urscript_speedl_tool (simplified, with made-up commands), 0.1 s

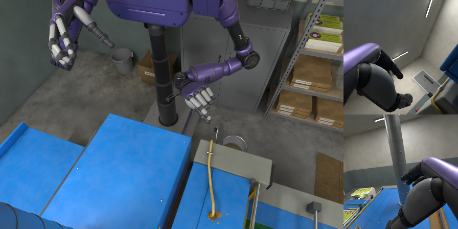R -342 510 699, 57 57 -59, -46 -37 -81, 168, tips 26 -19 216, 37 182 218, 7 183 219, -22 184 213, -49 181 180. L 134 942 650, 53 36 -76, 2 90 44, 35, tips 26 -39 218, 26 -124 219, 11 -76 130, -17 -71 116, -37 -68 104. Camera 2107, -5 81 59, 100 6 0

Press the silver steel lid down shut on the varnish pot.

right: speedl(in_tool([0.000, 0.000, 0.000, 0.00, 0.00, 0.00]), a=5)
right: rq_move(0)
right: set_thumb([0.000, 0.000, 0.000])
right: set_index([0.000, 0.000, 0.000])
right: set_middle([0.000, 0.000, 0.000])
right: set_ring([0.000, 0.000, 0.000])
right: set_little([0.000, 0.000, 0.000])
left: speedl(in_tool([0.039, 0.245, -0.068, 0.53, -0.18, 0.69]), a=5)
left: rq_move(203)
left: set_thumb([0.000, 0.000, 0.000])
left: set_index([0.000, 0.000, 0.000])
left: set_middle([0.000, 0.000, 0.000])
left: set_ring([0.000, 0.000, 0.000])
left: set_little([0.000, 0.000, 0.000])
